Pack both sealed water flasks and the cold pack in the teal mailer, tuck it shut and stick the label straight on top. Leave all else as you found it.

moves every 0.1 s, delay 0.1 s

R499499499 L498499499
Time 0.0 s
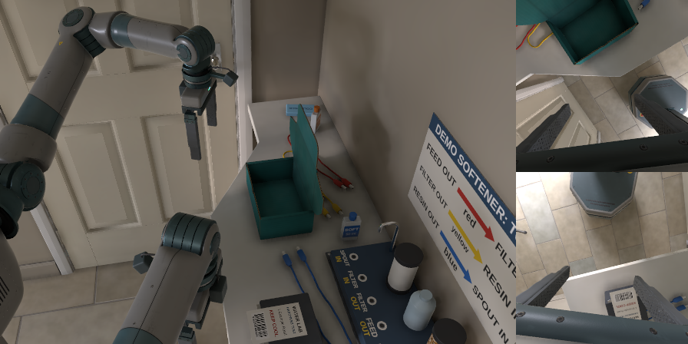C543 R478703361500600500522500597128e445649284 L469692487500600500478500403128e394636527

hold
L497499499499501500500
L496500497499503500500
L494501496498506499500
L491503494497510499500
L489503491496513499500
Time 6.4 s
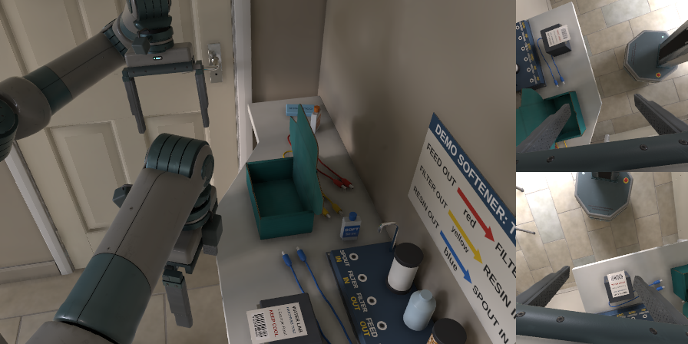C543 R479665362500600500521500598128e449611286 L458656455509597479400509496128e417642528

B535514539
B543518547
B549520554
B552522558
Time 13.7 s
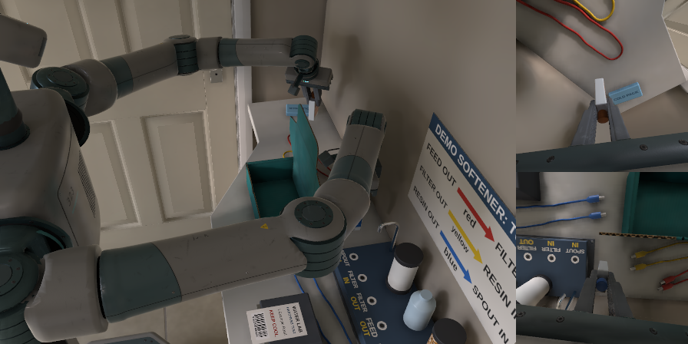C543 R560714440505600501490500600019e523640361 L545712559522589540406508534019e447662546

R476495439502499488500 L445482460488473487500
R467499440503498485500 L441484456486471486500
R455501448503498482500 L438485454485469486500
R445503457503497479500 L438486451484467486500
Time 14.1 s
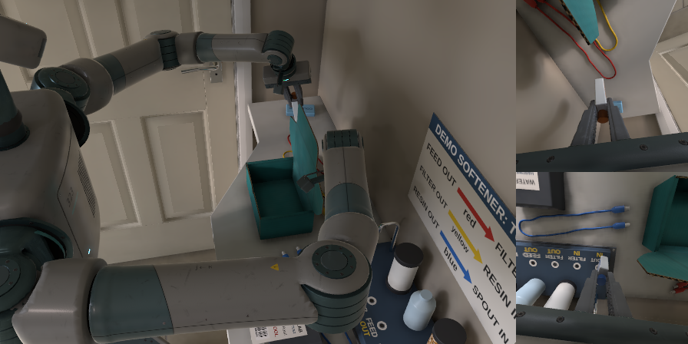C543 R554713424519598503489499599018e526637341 L531707549525590536403524508019e436662551

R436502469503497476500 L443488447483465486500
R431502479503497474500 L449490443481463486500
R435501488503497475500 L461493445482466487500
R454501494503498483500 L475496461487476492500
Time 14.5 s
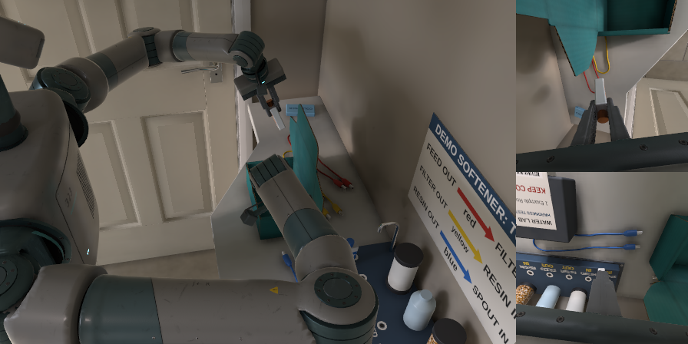C543 R534714415544590507486499599000e526636329 L514703533528591529413537468019e425662555

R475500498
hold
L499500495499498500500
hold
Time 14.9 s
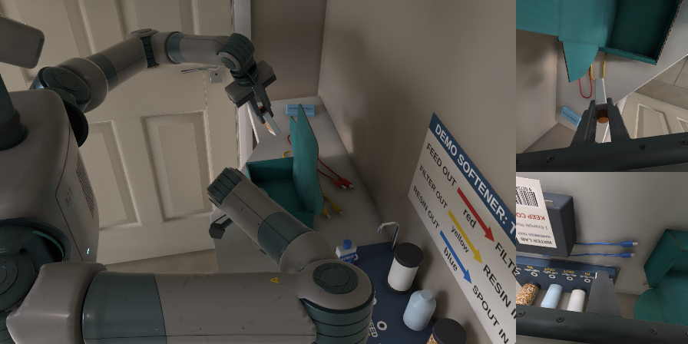C543 R526714414554584510484499599000e526638334 L509703525528593526421537451019e423663555

hold
hold
R501497499496498508540 L495499485496492497500
R503494499493495517540 L492500469492484494500
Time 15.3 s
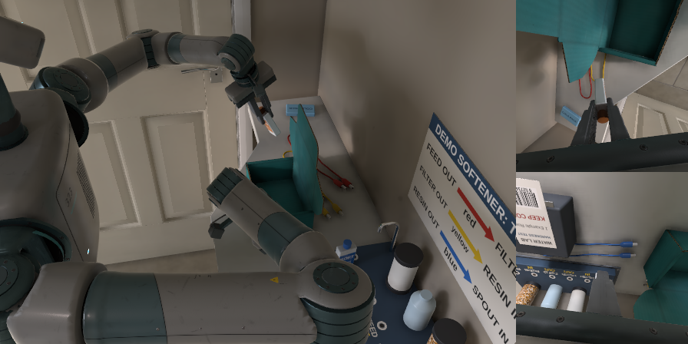C543 R526714414553584509484499599000e526638334 L509703525528592526421537451019e424663555

R509490500489492527535 L490502451488475491500e514509494
R514486502488490534500 L490502441485470490500e520506493
R523484505489490536500 L492502439483468490500e525504491
R532482508491490536500 L495503441483469491500e527503491
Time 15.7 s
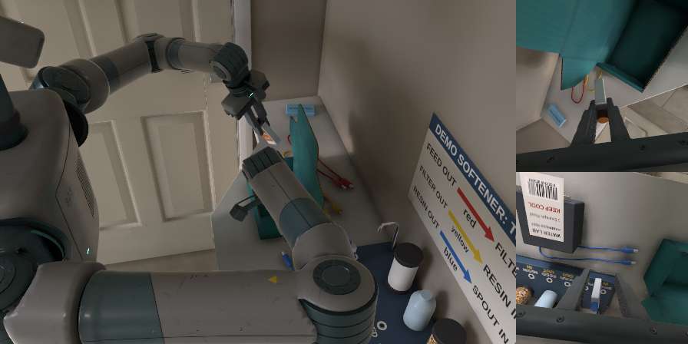C543 R530711414523597500474506596050e526631331 L506704509531593521445536425019e429666552

R539483510493490532500 L499503445483470492500e529499491
R543485510495491527500 L502503449484472493500e531498489
R546488509496493522500 L505502452484473493500e530500488
R546490508497494518500 L509502450484472493500e534503485
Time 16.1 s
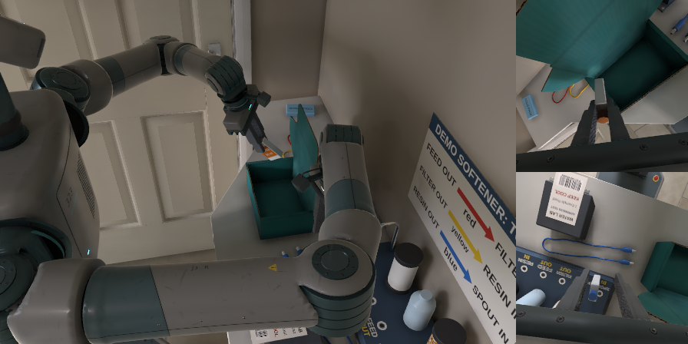C543 R542707418494600494465504593050e526631337 L507705495533593516471526408019e436666550

R545492507497495514500 L514502446482469493500e540503480
R535494505498497509500 L518502446482469493500e542504477
L518502451483472494500e537508477
R509498500 L514500464487480496500
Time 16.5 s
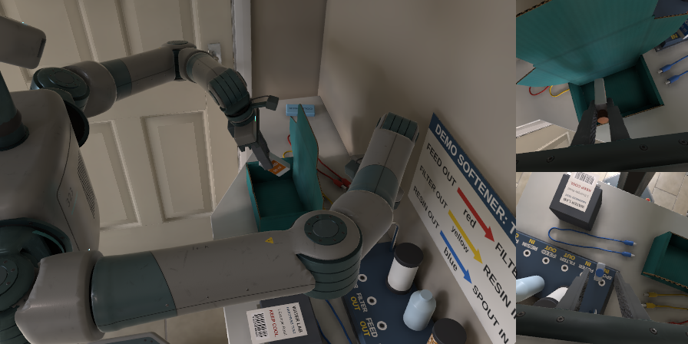C543 R555705420478597491460500592050e525634352 L511706479536593510503509400019e447666545

L508499478492488498500
L503498489
L500499496499498499500
hold
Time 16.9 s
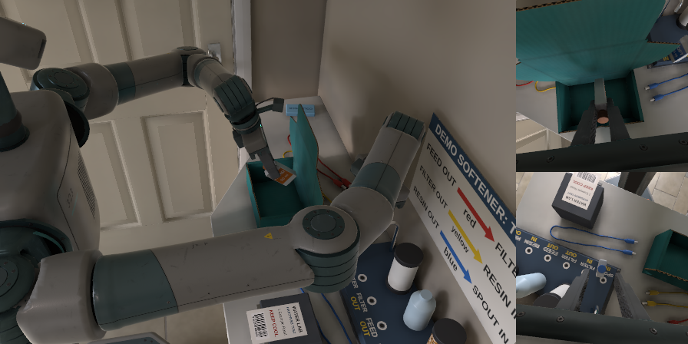C543 R556704420478597490460500592050e524634355 L514707472537593506517500402019e454668540

hold
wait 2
R499499498
R499499497 L499498499
hold
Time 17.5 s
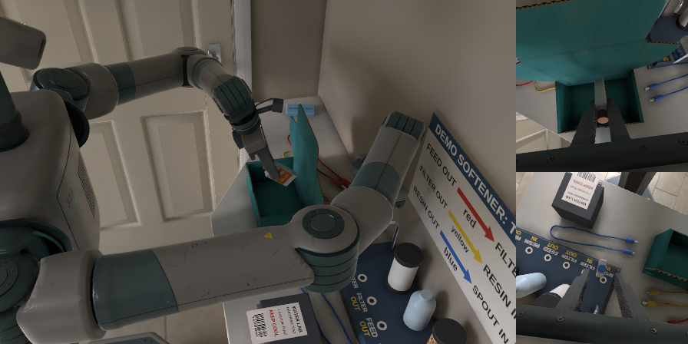C543 R556704420478597490460500592050e524634355 L514707472537593507517500402019e454669540

hold
hold
hold
R496511497500500500503 L503511499500500500508
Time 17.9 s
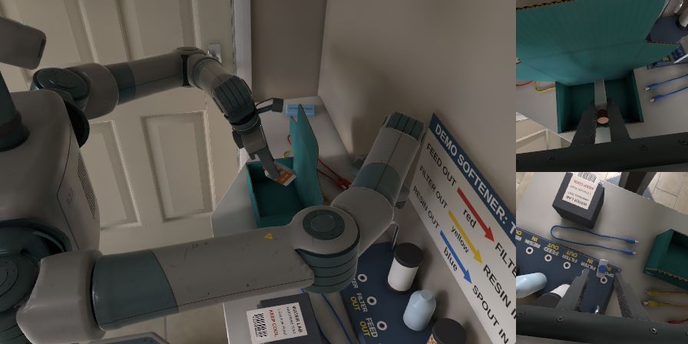C543 R557704420478597490460500592050e524634355 L514707472537593507517500402019e454669540

R493524496 L506524500
R490536495 L509537500
R490539494 L510543500
R491536495501499500500 L509544500
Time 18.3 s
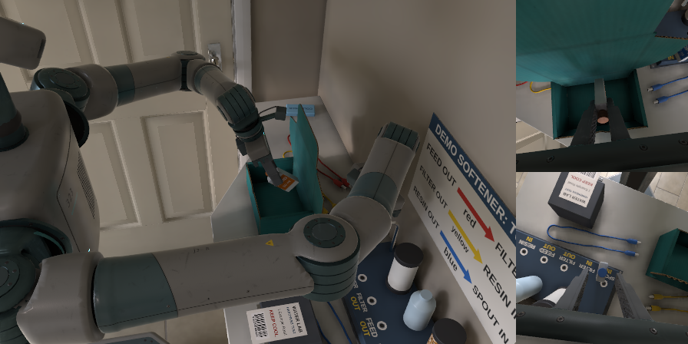C543 R554713419478597490460500592053e525639353 L517716472537593506517500402020e452673539

R492529495 L506542500
R494519497 L503537500
L501530500
L498520499
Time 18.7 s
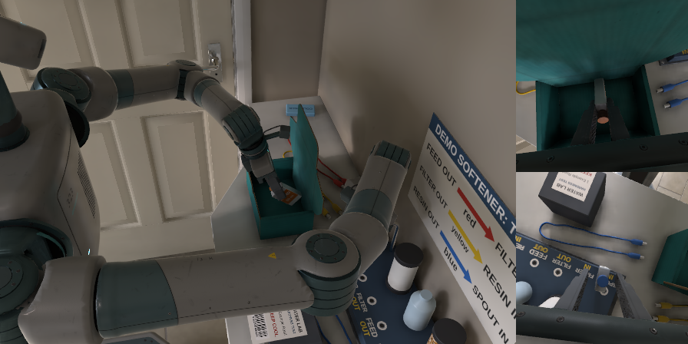C543 R553721418478597490459500591053e525643351 L519727472537593506517500402020e450678538

L495514499
L492510498
L490512497500500501500
L490513497500500502500
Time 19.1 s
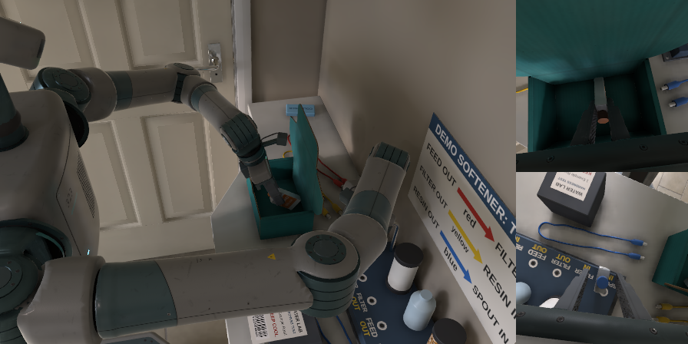C543 R553721418478597490459500591053e525644351 L517732472538592507517500402020e447681538

L491515497
R499499499 L493516498500500503500
L495515498499500503500e498503499
L496513499e499502499
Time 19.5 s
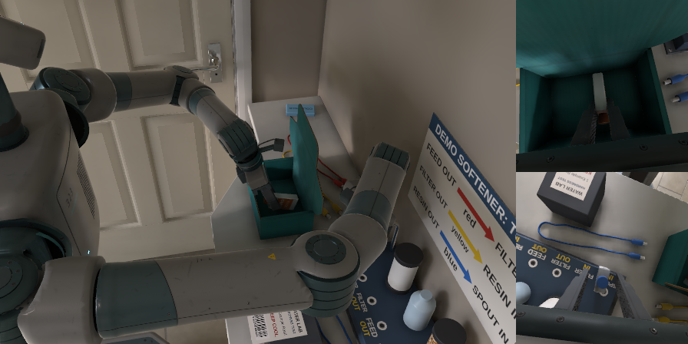C543 R553722418478597490459500591053e525644351 L515736472536593507517500402020e446683538

L497511499e500501499
L498509499500500502500
L499505499500500502500
hold
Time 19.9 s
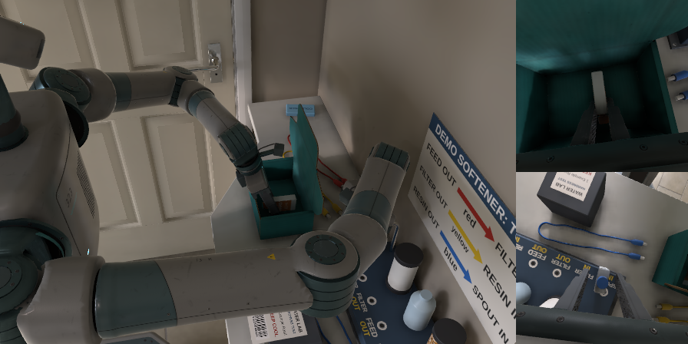C543 R553721418478597490459500591053e525644351 L514740472535594506517500402020e445684538

hold
hold
L499499499500500500500
hold
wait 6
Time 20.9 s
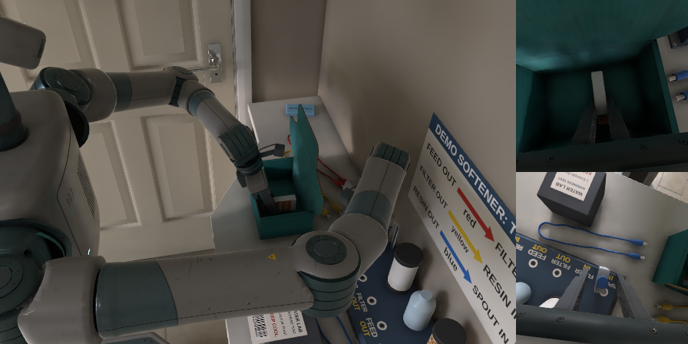C543 R553721418478597490459500591053e525644351 L514740472534594506517500402020e445684538

R499499499500500500460 L499499499500500500512
R499499499500500500460
R499499499500500500464
hold
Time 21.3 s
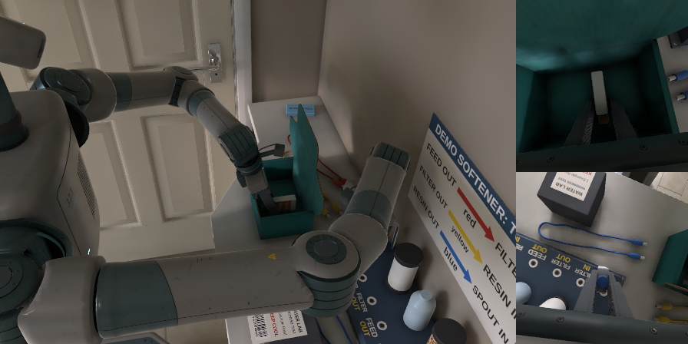C543 R553721418478597490459500591019e525644351 L514740472534594506517500402032e445684538

R499496499 L499495499
R499485499 L497481498
R498470499 L494464498500500501500
R494455499501501498500 L492448498
R486448500501502496500 L491441502
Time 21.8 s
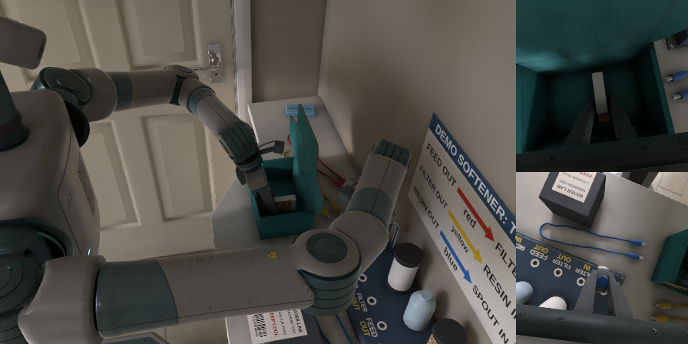C543 R553718418478597490459500591019e525642351 L514736471534594506517500402032e446682539

R472454502502503491500 L493444516
R458463504503504486500 L496452532501502501500
R445473508504505481500 L501465551
R437480513505506478500 L505477565500503502500
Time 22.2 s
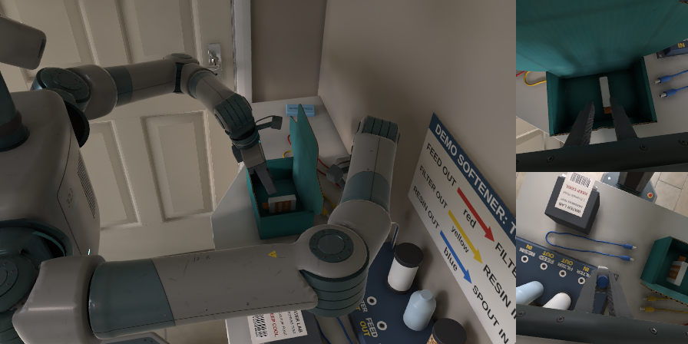C543 R546704419486599492461502592019e526632344 L512719475534594506517500401032e447673542

R436487523507507475500 L508485575500503502500
R440494535508507473500 L509489580500504502500e451468527
R451501549509508472500 L510490582500504501500
R462507561510508471500 L511491583500504501500
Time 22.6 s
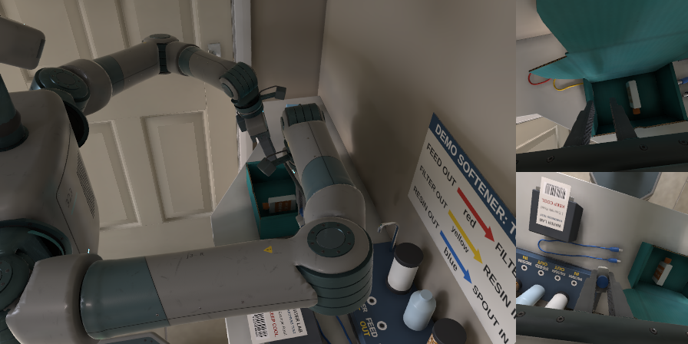C543 R526699427517599499470506595019e525622347 L514713500531595504513500401032e429661554

R475512568511507472500 L512494583500504501500
R483515571511506473500 L513496582500504501500
R490514564510505477500 L514499581501504501500
R494512554509504481500 L514501581501504501500
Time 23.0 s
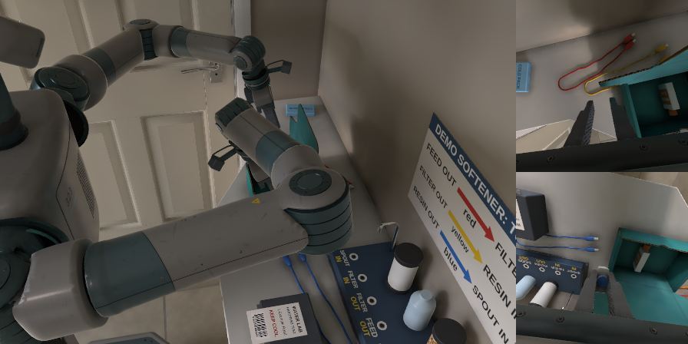C543 R518703448545589506480504598019e519623371 L519711526530596502508500400032e420655557

R497507536 L515504580501505501500
R499504519504501493500 L516506580501505501500
L518509579501505501500
L519511578501505501500
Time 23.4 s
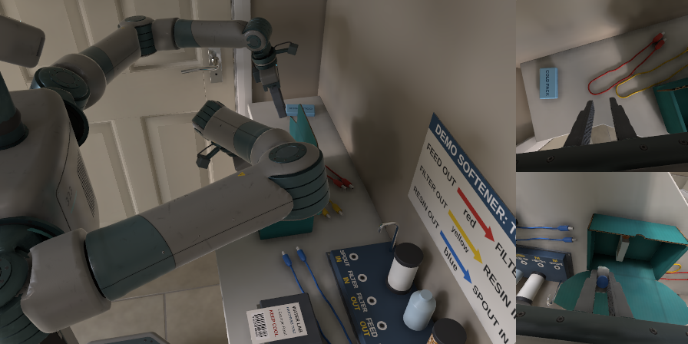C543 R517706460557581510483500599019e515625381 L524713552528596500503500400032e421655557

L520514576501505501500
L519516575501505501500e542506487
L517516566501504501500e546503485
L515513556501504501500
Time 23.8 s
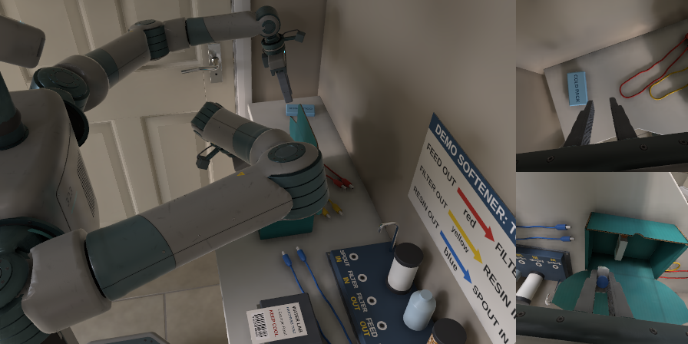C543 R517706460558581510483500598019e515626381 L530718576526596498497499400032e432657554

L511509537
L506504520
hold
hold
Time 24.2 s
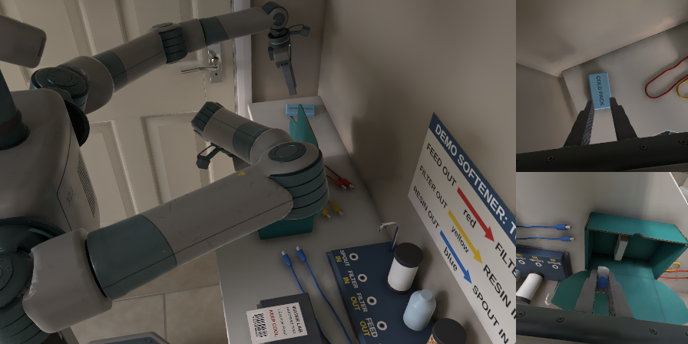C543 R517706460558581510483500598019e515626381 L534721588526597497494498400032e440657551

hold
hold
hold
hold
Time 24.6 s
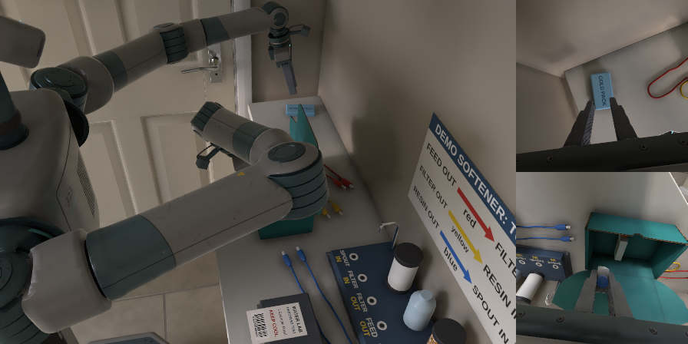C543 R517706460558581510483500598019e515626381 L534721589526597498494500400032e440657550

hold
R499499499 L499498497
hold
hold
hold
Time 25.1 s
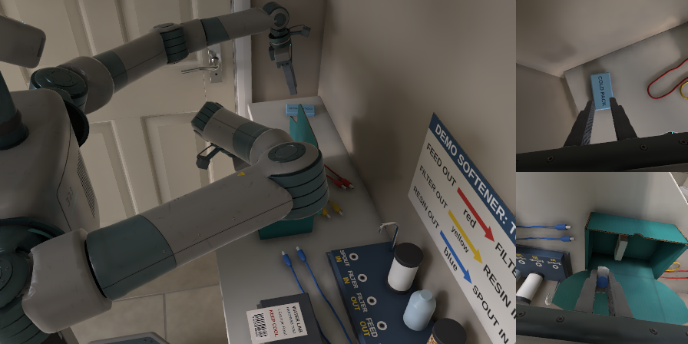C543 R517706460558581510483500598019e515626381 L534721588526597498494500400032e440657550

R503511500500500499508 L502509498501500500540
R506523500 L505520498501500500540
R508536501 L508530497500499500533
R509541500501500498500 L509535497500499500500
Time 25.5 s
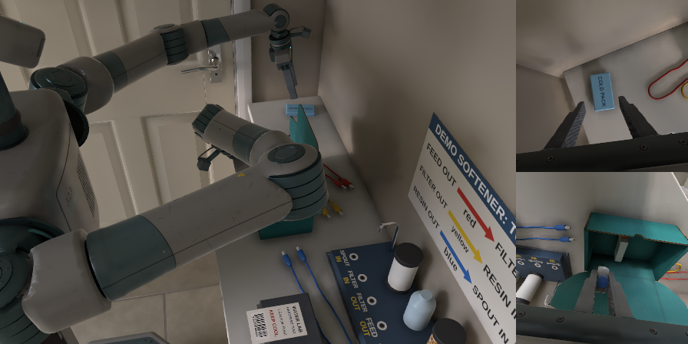C543 R518709461558581510483500598020e515627382 L535723588526597499494500400072e441658550

R508542500 L509536497
R506541500 L508535498
R503535499500500500500 L507529498
R500529499 L505524498
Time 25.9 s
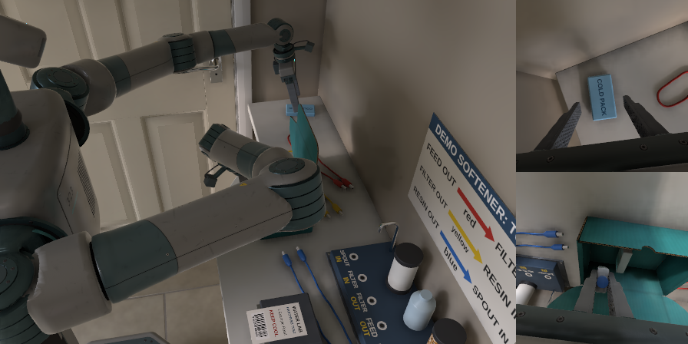C543 R521722461559580510483500599020e515636383 L538735588525597498495500400085e446663546

R497520498500500502500 L503515498
R494514498500500503500
R491511498499500505500
R489511497499500507500
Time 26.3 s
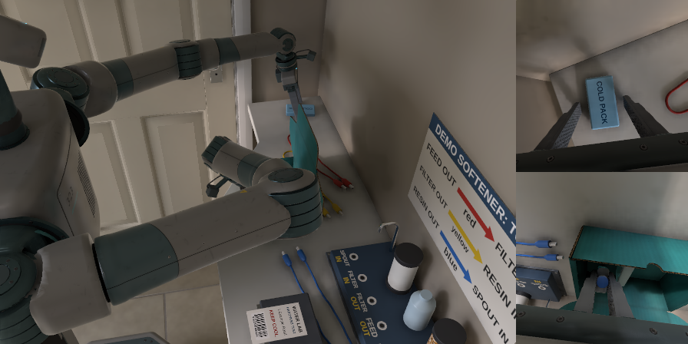C543 R521731461558581510483500599020e515642384 L540742588525597498495500400085e450665543

R488514497498500510500
R489516497498500512500
R491518497498500514500
R493518498498500515500
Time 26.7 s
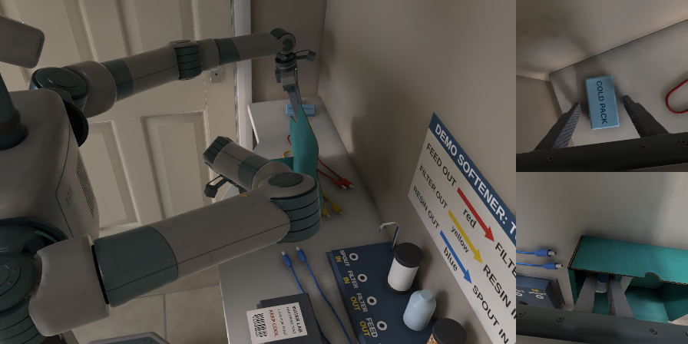C543 R518734461551585509483500599020e515643383 L539742588526597499495500400085e450665543

R495515498498500515500
R496512498498500514500
R498507498
hold
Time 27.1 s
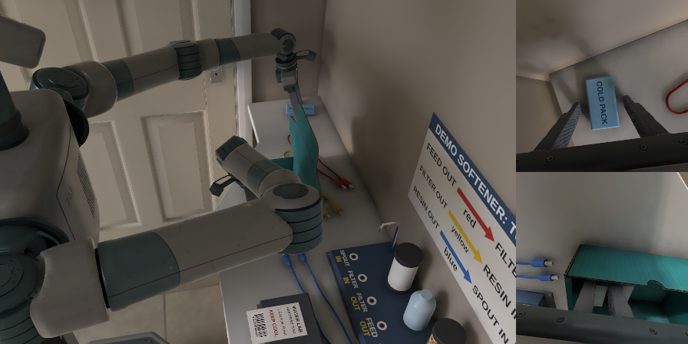C543 R516739460538592507483500599020e516647380 L540742588526597499495500400085e450665543

R499501499
hold
hold
R499499499500500500500
hold
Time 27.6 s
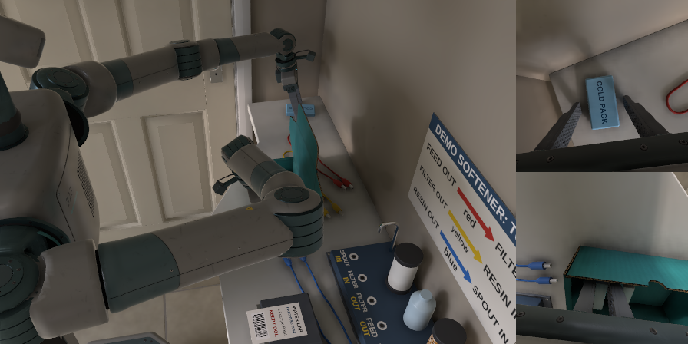C543 R516740460535594506483500599020e516648379 L540742588526597499495500400085e450665543

hold
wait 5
R499499499500500500512 L498498498500500500460
L498498498500500500460
L498498498500500500460
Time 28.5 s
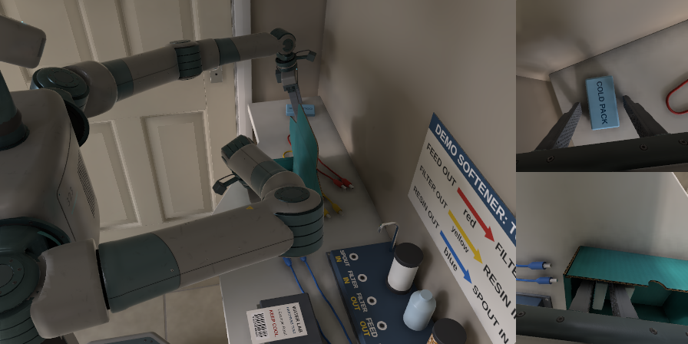C543 R516740460534594506483500599032e516648380 L540742588525597499495500400068e450665543

L499498498500500500460
R499495499 L499495498500500500490
R497481498500500501500 L499483498500500500490
R494465498 L498468497501500500490
R491448496 L494452492
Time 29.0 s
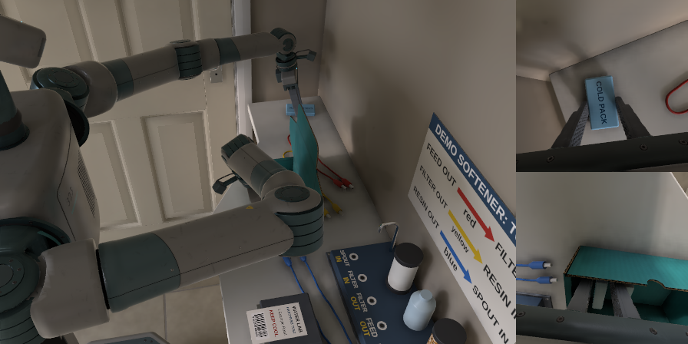C543 R516739460534594506483500599032e516647379 L540741588525597498495500400054e450665543

R491440493501502501500 L489446484500499500500
R496442484503509503500 L480452472500498500500
R502449475505517505500 L473463460499497500500
R509459464507526508500 L466474448499497500500
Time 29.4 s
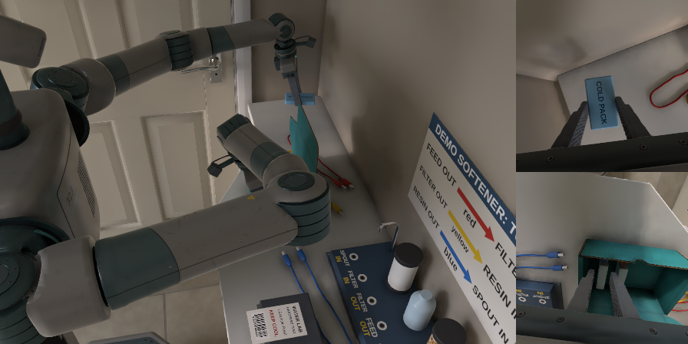C543 R514722459533594506485499599032e518636377 L537726585525597500496501400054e442660549

R515467455508534510500 L460480440499496500500
R519473449508539511500 L456482434499496500500e447488517
R520476445508542511500 L454482431498496500500e453485514
R521478444507543511500 L455484429498496500500e459483511
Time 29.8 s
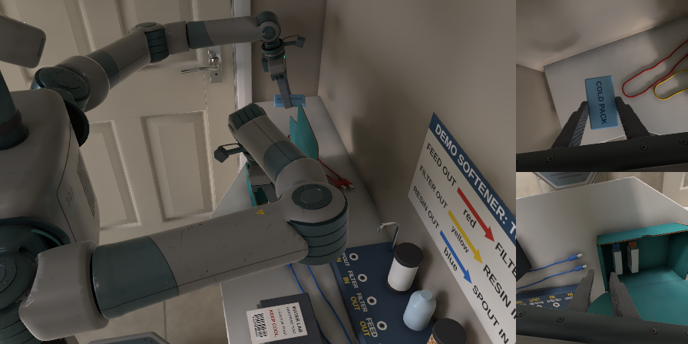C543 R518711447526596505518490598032e523632362 L527719568526597502500502400054e424658556

R521478444507543511500 L457485427498495501500
R521478444506544511500 L460488425498495501500
R521478444504544511500 L465490423499495501500
R521478444503544511500 L472492421499495501500
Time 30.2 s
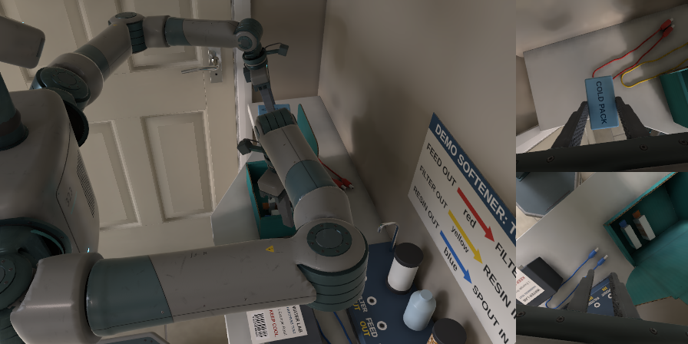C543 R524704430516599503561488578032e526631343 L513714546526596503506501400054e412652559

R521477445502544510500 L479495419499495501500
R520479447501541509500 L487499417499496500500
R518481453500537508500 L495502416499496500500
R513486465499527507500 L503506417499496500500
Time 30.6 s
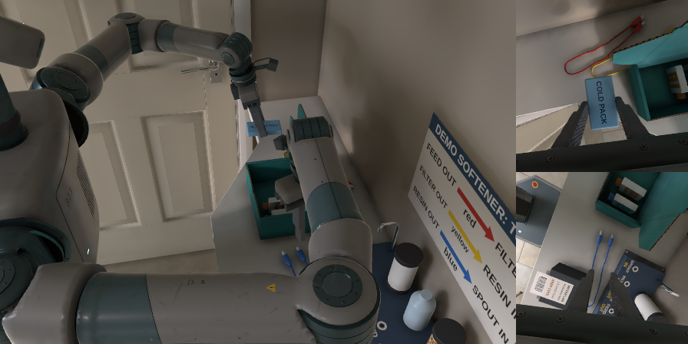C543 R531697413505600501591495541032e526630327 L506713522526597504511501401054e413654558

R507491479499516504500 L511508419499496500500e564533476
L515509427499496500500e564531473
L515508439e557525473
L511506457500498500500
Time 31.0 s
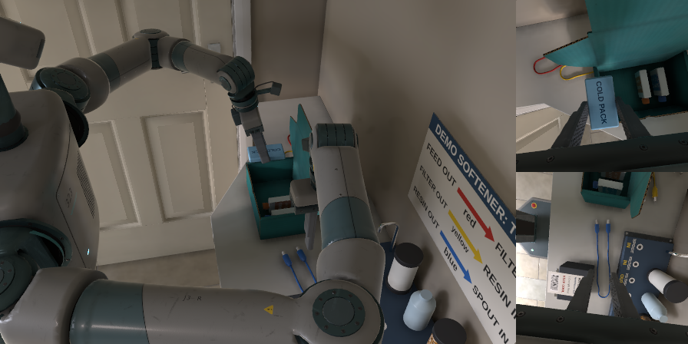C543 R535694404500600500598500518032e525628320 L508715497526597504515500401054e431664552

L506503475
hold
hold
R499499499
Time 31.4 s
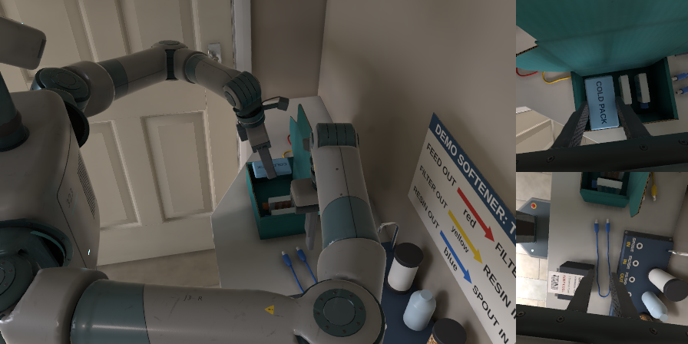C543 R535694404500600500598500518032e525628320 L511717487525597505517500402054e441668547

hold
hold
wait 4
L502512500
L505525501
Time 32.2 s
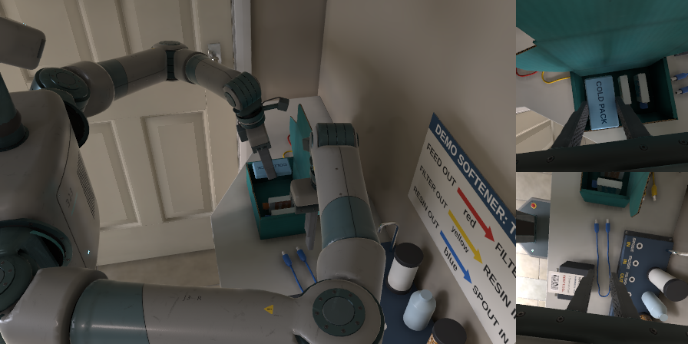C543 R535694404500600500598500518032e525628320 L511717487525597505517500401054e441668547

L507538501
L508543501
L507543500
L505540500
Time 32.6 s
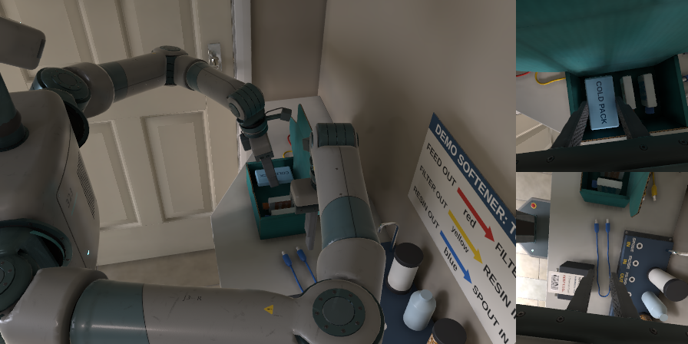C543 R535694404500600500598500518032e525628320 L513727487525597505517500401054e440673546

L503532500
L501524500
L500514499
L499507499
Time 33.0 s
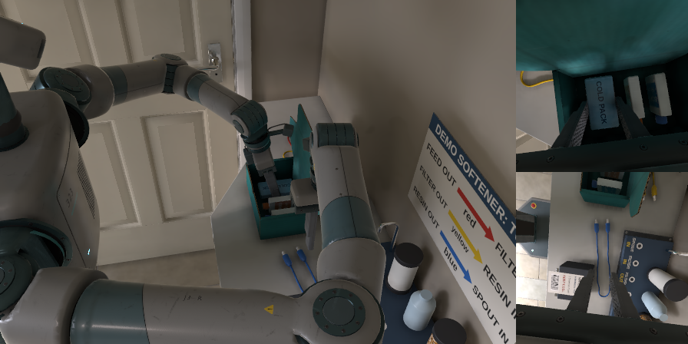C543 R535694404500600500598500518032e525628320 L515739488525597505517500401054e438678545

hold
L499500499
hold
hold
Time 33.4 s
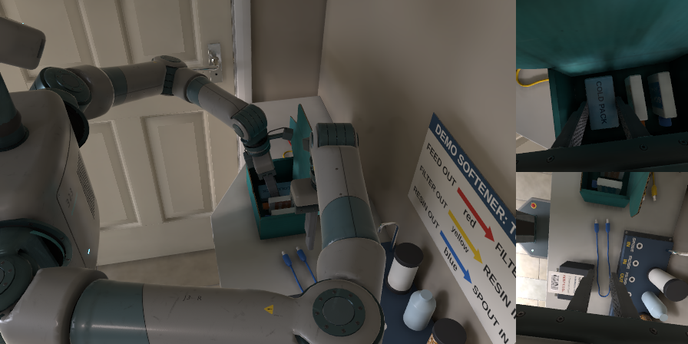C543 R535694404500600500598500518032e525628320 L515740488525597505517500401054e438679544

L499499499500500500510
hold
hold
hold
R500499500 L498490499
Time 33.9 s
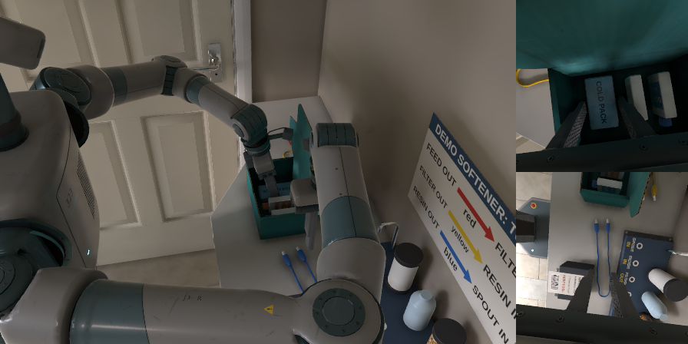C543 R535694404500600500598500518032e525628320 L515741488525597505517500401064e438679544

R501499504 L496474498
R501499507 L493457498
R502499511 L491443498
R502499513 L490438506501503501500e504469510
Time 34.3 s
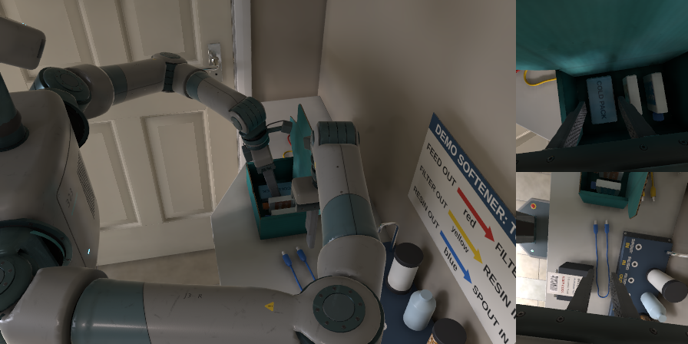C543 R535694406500600500598501518032e525628321 L514733487526597505517500401064e438676545

R503499516 L491437519502508502500
R504499518500501500500 L493443537503514503500
R505500520 L495451554504520505500
R505499521 L498458564505526506500
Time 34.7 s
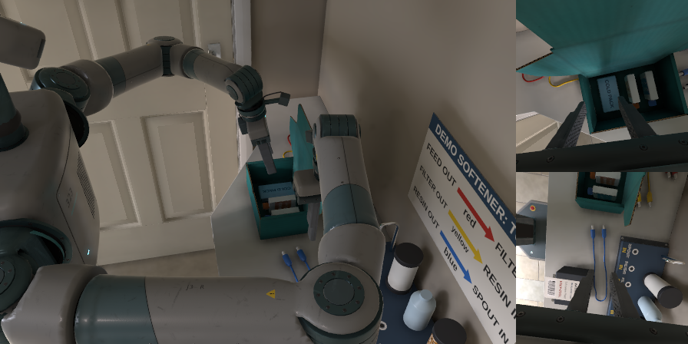C543 R537694411499600500598501518032e525628326 L512714494524597504508503400064e437666549

R505499522 L502463566506532507500
R505499522 L506468558506537507500
R506499522 L509473547506541508500
R506499521 L512478535506543508500
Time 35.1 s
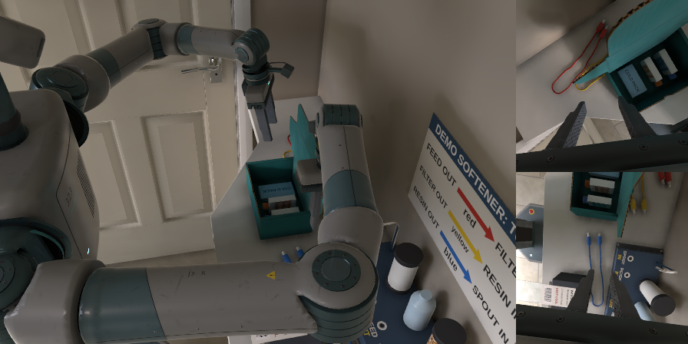C543 R538694418499600499599501517032e526628333 L513703514518598503474507404064e429656555

R506499521 L514481527506544508500
R505499520 L516484520505544508500
R504499519 L517486514504544507500
R504499517 L517488510503543507500
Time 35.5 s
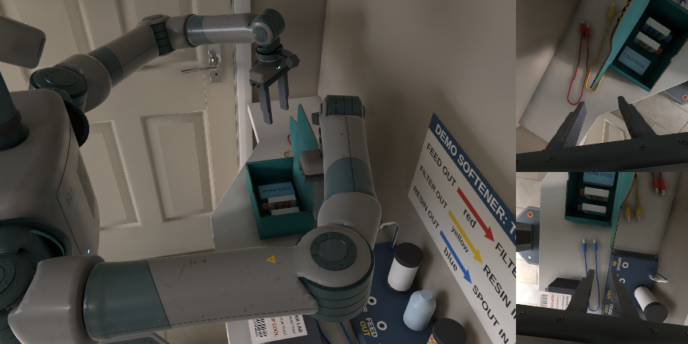C543 R540694425499600499599501517032e526628341 L517698523510599501432508427064e433652554

R503499515 L517489507502544507500
R503499513 L517490505501541507500e528491489
R502499511 L515492503501536506500e526486490
R501499508 L511494501501526504500e519485493
